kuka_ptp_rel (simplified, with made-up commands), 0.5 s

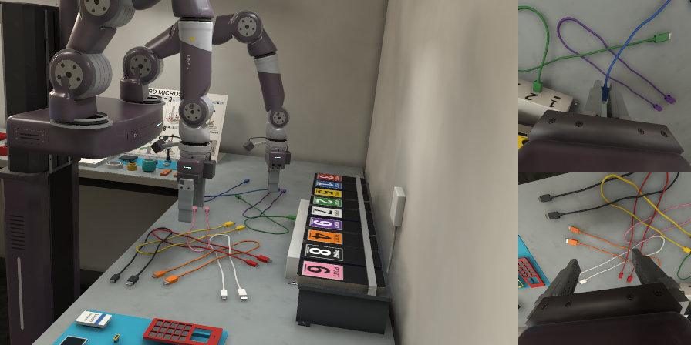R joints 0 22 32 123 -2 3 2, 318 -188 135, 0 0 -100, 0 100 0, 94. L joints 11 53 13 97 -1 17 4, 456 268 69, 1 1 -100, -25 97 0, 15. Torso joints 750. Base. Camera 585 -1233 523, -11 96 -26, 99 14 8

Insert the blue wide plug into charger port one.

R: PTP_REL {A1 -0.04, A2 -0.04, A3 0.02, A4 0.04, A5 0.10, A6 -0.03, A7 -0.06}
L: PTP_REL {A1 -9.65, A2 8.80, A3 -2.21, A4 -11.20, A5 0.67, A6 4.17, A7 -3.74}
L: GRIP(0.0)
